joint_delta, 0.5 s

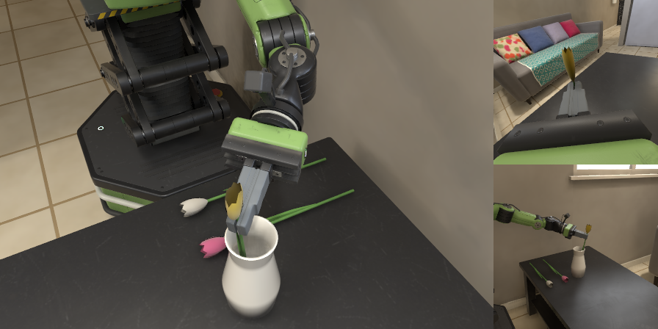R joints -22 104 -68 36 14 29 -93, 712 -96 696, 67 -70 -24, -72 -69 1, 1. Torso joints 49. Camera 962 -211 1079, -61 30 -73, 45 89 -1

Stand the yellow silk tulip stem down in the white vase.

R500498502504499496501574
